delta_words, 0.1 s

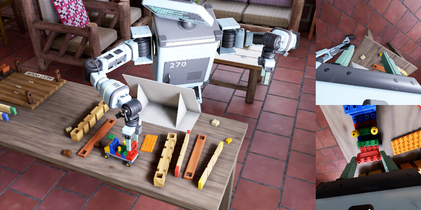R -150 1132 1253, -5 99 -9, 40 10 91, 63. L 526 931 1521, -1 100 -1, -8 -1 -100, 75. Base. Camera 1244, -1 58 81, 100 2 0

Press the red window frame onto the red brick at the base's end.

R right 3 down 6 near 3 cw 3 close 10 L right 0 B500500500
